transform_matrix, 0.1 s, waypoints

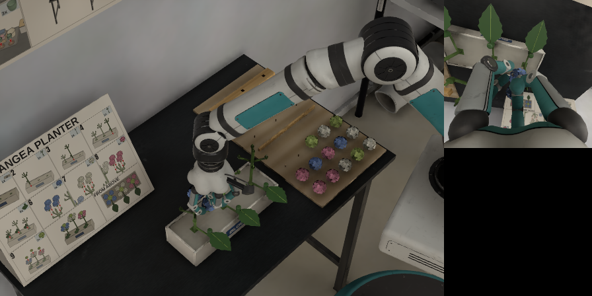R 558 261 171, 0 0 -100, 83 55 0, 33, tips 0 -24 147, -11 4 126, 17 22 147, 12 -18 99, -24 -8 147. Base. Camera 37 1121 1545, 32 -56 -76, -87 -49 0
matrix: -0.554 0.833 0.002 0.558 0.833 0.554 -0.001 0.261 -0.002 0.001 -1.000 0.171; gripper: 0.033; thumb: 0.000 -0.024 0.147; index: -0.011 0.004 0.126; middle: 0.017 0.022 0.147; ring: 0.012 -0.018 0.099; little: -0.024 -0.008 0.147
base: 0.000 0.000 0.000

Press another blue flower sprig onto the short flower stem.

matrix: -0.554 0.833 0.002 0.559 0.833 0.554 -0.001 0.262 -0.002 0.001 -1.000 0.165; gripper: 0.030; index: -0.012 0.004 0.125; middle: 0.013 0.019 0.146; ring: 0.012 -0.017 0.101; little: -0.020 -0.005 0.145
